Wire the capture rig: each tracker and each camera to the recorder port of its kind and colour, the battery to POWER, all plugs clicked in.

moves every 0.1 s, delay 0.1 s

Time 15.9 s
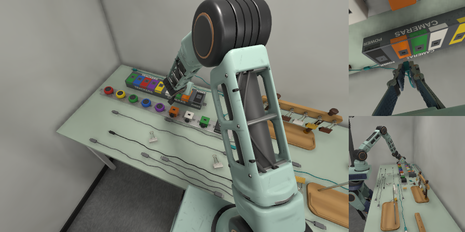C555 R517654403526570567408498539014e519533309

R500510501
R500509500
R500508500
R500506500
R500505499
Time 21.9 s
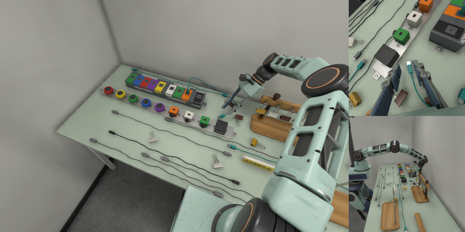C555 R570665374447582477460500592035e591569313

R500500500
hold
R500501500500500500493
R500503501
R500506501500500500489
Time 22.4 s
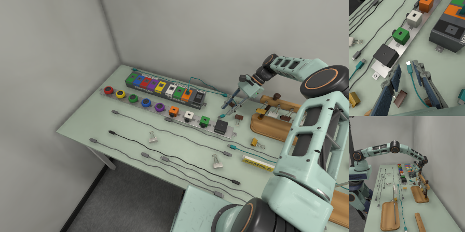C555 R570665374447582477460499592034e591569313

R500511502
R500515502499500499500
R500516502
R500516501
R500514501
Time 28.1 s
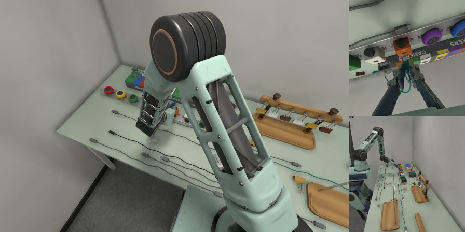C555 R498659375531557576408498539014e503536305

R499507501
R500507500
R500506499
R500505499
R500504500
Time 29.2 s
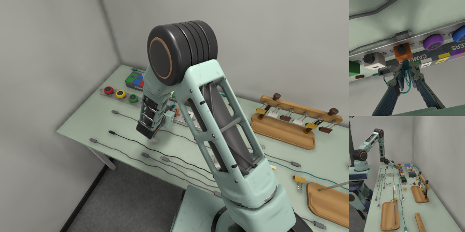C555 R497663375531557576408498539014e501541308

R501516498495500501500
R501516497494500501500
R501513498495500501500
R501510498497500501500
R500507499498500501500
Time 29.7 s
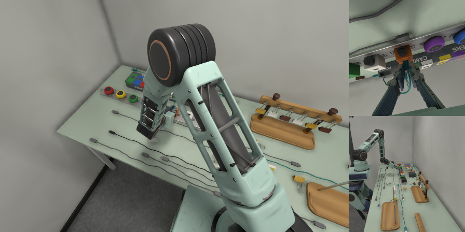C555 R497665376531557576408498539014e500542309

R500504500499500500500
R500503500
hold
hold
R500501500500500500500
R500500501500500500515
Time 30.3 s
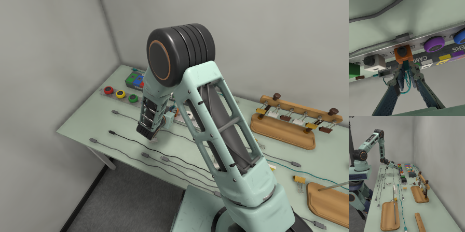C555 R497665375531557576408498539014e500542308

R499499501
hold
hold
R500500499
R500499497
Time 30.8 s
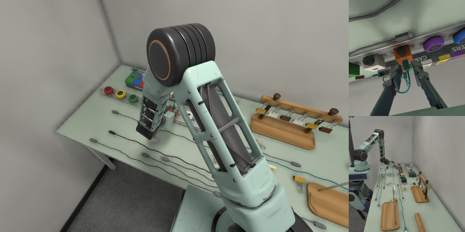C555 R497665375531557576408498539029e500542308

R498496495
R495489489
R494481484
R494471483
R495463486
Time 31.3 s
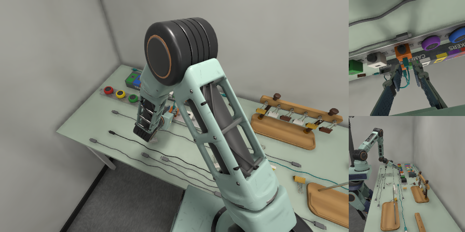C555 R495661371531557576408498539029e501537305

R496456491
R499455496
R500465500
R500479501
R500491501
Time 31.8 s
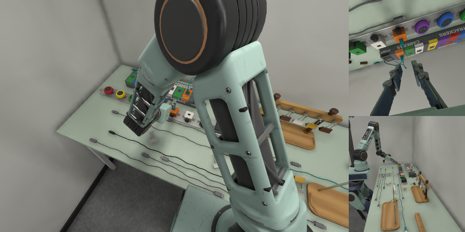C555 R493639366531557576408498539029e508521292

hold
hold
hold
hold
B500503500
B500506500
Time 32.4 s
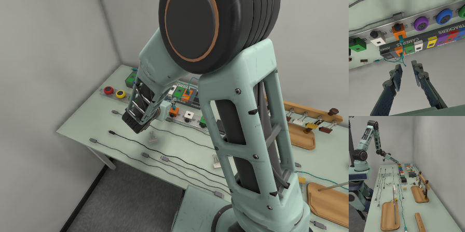C555 R493636366531557576408498539029e509520291

B500510500
B500513500
B500515500
B500518500
B500521501
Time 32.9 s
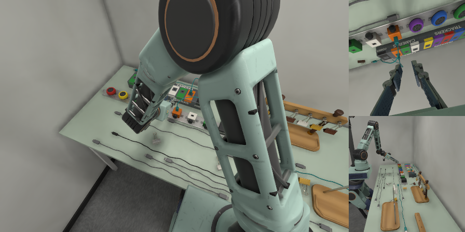C555 R493636366531557576408498539029e509520291

B501524501
B501526500
B500528500
B500531500
B500533501
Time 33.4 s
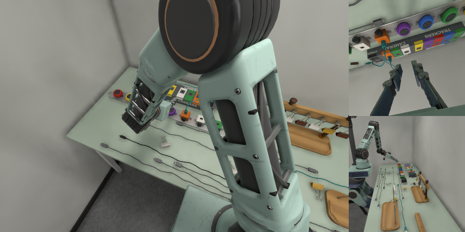C555 R493637366531557576408498539029e508520291

B500534501
B500536501
B501537500
B501538500
B500539500
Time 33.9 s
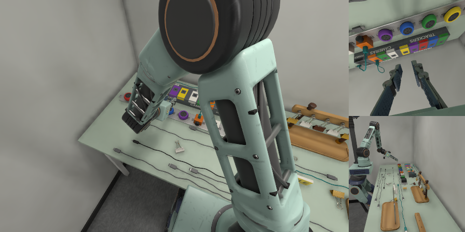C555 R493636366531557576408498539029e507520292

B500539501
B500539501
B501540501
B501539500
B500539500
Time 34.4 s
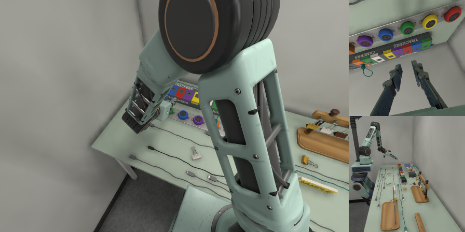C555 R493637366531557576408498539029e507520292

B500537501
B500536501
B501535500
B501534500
B500533501
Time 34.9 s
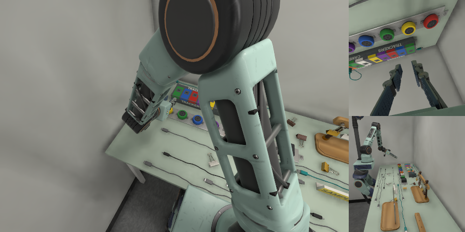C555 R494637366531557576408498539029e507520292

B500530501
B500528500
B500526500
B500523500
B500520500
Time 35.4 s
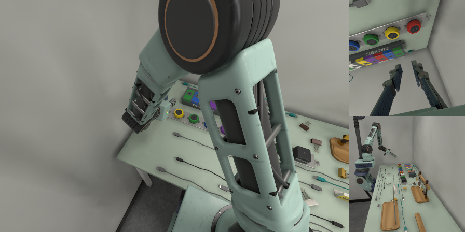C555 R493637366531557576408498539029e509520291

B501517500
B501515501
B500512501
B500509500
B500505500
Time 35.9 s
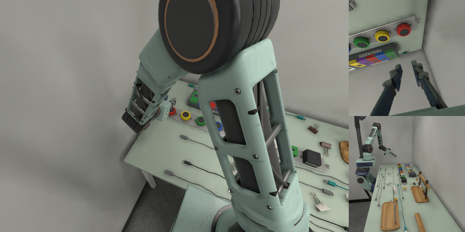C555 R494637366531557576408498539029e509520291

hold
hold
R504499499499500500500
R510500499497500501500
R524499498494500503500
